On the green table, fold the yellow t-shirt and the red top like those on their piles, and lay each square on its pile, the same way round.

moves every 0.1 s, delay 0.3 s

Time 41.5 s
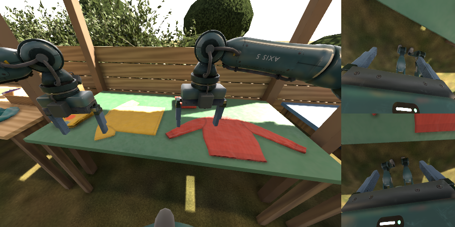C534 R521560321500600499600500505110e592515299 L432562316500600501600500504110e378520266 E498534

hold
B501501500
B503503499
B506507498
B508511497
B511514496
B514517495
B517520495
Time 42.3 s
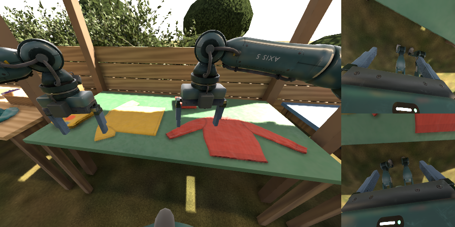C534 R521560321500600499600500505110e592515299 L432562316500600501600500504110e378520266 E498534

B519523494
B521526493
B523529492
B526531492
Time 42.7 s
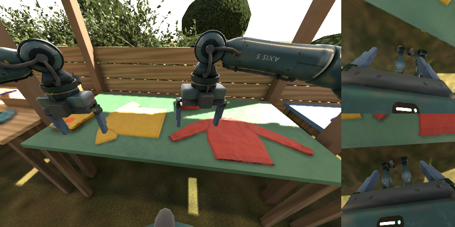C534 R521560321500600499600500505110e590515299 L432562316500600501600500504110e376520268 E498534

B527532492
B528534491
B529536490
B531537490
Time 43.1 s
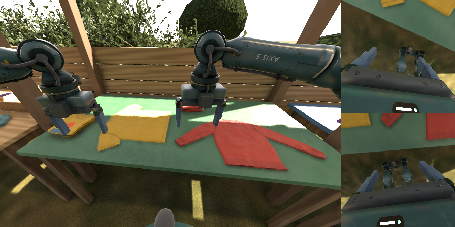C534 R521560321500600499600500505110e590516300 L432562317500600501600500504110e376520268 E498534

B531537490
B531538490
B532538489
B532538489
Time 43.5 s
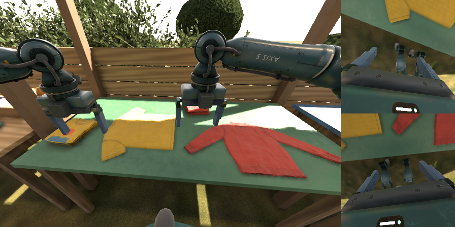C534 R521560321500600499600500505110e590515300 L432562317500600501600500504110e376520268 E498534

B531537490
B530537491
B529536491
B528534490
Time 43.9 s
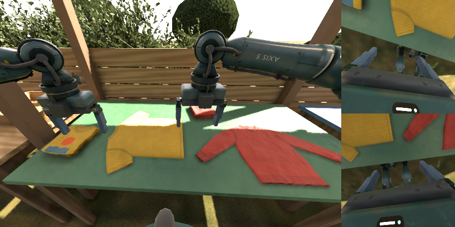C534 R521560321500600499600500505110e592515298 L432562316500600501600500504110e378519266 E498534

B527532491
B526531492
B524529492
B521526493
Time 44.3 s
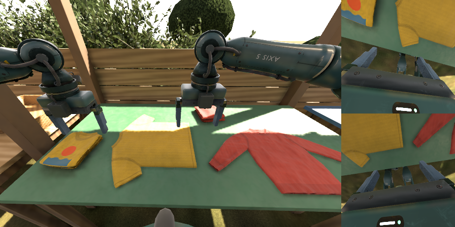C534 R521560321500600499600500505110e592515299 L432562316500600501600500504110e378520266 E498534

B519523494
B517520495
B514517495
B511514496
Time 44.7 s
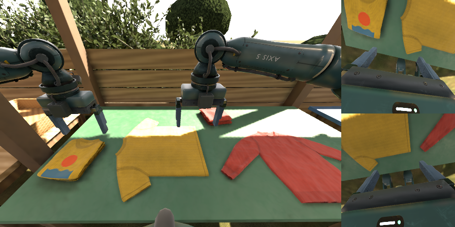C534 R521560321500600499600500505110e591515299 L432562316500600501600500504110e377519267 E498534

B509511497
B506507498
B503504499
hold
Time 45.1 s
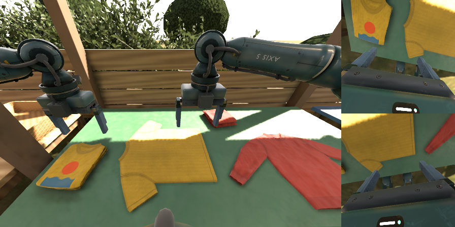C534 R521560321500600499600500505110e591515299 L432562317500600501600500504110e377520267 E498534

hold
hold
hold
E504509
